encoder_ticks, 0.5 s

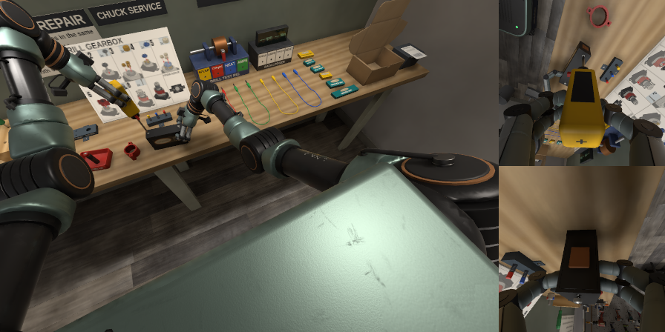R joints 49 -11 40 29 -73 -166, 688 10 56, 20 59 -78, -97 22 -8, 36, tips 0 -29 129, 12 25 131, -12 25 130. L joints 69 -4 48 20 -107 -150, 707 118 264, 12 -36 -93, 95 33 0, 36, tips 0 27 145, 12 -26 146, -12 -25 146. Torso joints 767. Base. Camera 114 -30 651, 44 -22 -87, -45 -89 0
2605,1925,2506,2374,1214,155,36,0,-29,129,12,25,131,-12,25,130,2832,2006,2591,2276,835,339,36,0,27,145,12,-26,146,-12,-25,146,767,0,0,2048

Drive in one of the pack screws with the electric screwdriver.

2608,1926,2500,2376,1217,151,21,0,-15,124,12,13,126,-12,13,125,2828,2006,2583,2274,842,336,21,0,0,134,12,-5,139,-12,-4,138,766,0,0,2048
